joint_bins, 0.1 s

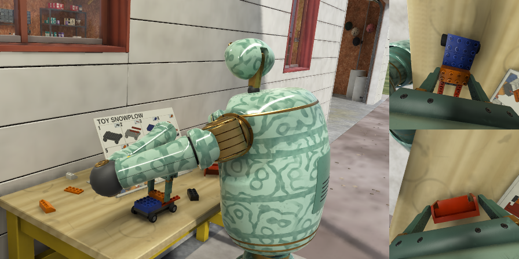R joints 98 79 -104 133 111 -87 -43, 354 -298 38, -9 14 -99, 85 53 -1, 110. L joints 76 37 -76 134 118 -129 39, 368 125 62, 1 0 -100, 99 -16 1, 63. Torso joints 216. Base. Camera -250 1097 590, 44 -86 -25, -88 -47 8

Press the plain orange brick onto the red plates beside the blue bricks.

128 128 128 128 128 128 128 192 124 129 128 127 124 129 125 116 128 128 128 128
